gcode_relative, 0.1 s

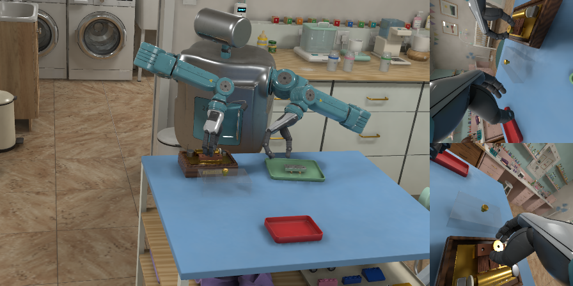R 478 53 891, 1 1 -100, 99 -14 0, 30, tips 15 24 124, 24 69 126, 7 70 125. L 517 291 939, 49 29 -82, -50 87 1, 41, tips 15 -19 125, 24 -75 125, 6 -75 125. Base. Camera 2238 413 1680, -90 -18 -39, -23 97 9

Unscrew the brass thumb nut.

T1 G91 G1 X-0.8 Y-0.2 Z-0.1 A0.0 B0.2 C-8.2 S29.9
